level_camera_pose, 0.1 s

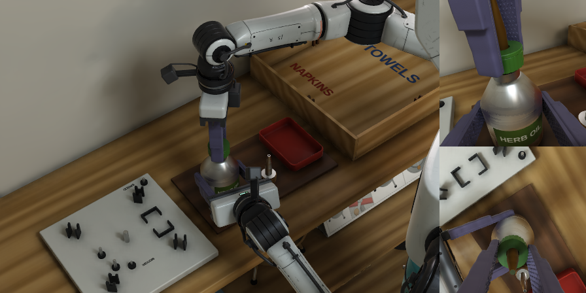R -33 1052 1008, 0 100 0, 11 0 99, 42. L -35 1136 1011, -34 37 86, 93 0 37, 79. Base. Camera 2013, -2 72 69, 100 3 0
R492763502500600500511500599042 L491784503466537586593500537079 B500500500

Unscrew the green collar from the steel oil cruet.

R492763502500600500462500593032 L491784503466537586593500537069
